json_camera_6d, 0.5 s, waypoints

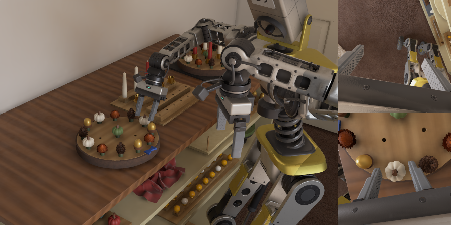R -92 10 1680, -27 95 14, -82 -30 48, 52. L 138 60 1047, -3 87 49, -18 -49 86, 110. Base. Camera 914, 3 -87 -49
{"right": {"position": [-0.092, 0.010, 1.680], "rotation": [-0.502, -0.019, -0.865, -0.821, -0.302, 0.484], "gripper": 0.052}, "left": {"position": [0.138, 0.060, 1.047], "rotation": [-0.984, 0.057, -0.171, -0.177, -0.485, 0.856], "gripper": 0.110}, "base": [0.000, 0.000, 0.000]}

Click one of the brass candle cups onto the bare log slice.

{"right": {"position": [-0.100, -0.055, 1.719], "rotation": [-0.669, -0.098, -0.736, -0.656, -0.388, 0.648], "gripper": 0.044}, "left": {"position": [0.139, 0.060, 1.047], "rotation": [-0.984, 0.057, -0.171, -0.177, -0.485, 0.856], "gripper": 0.110}, "base": [0.000, 0.000, 0.000]}
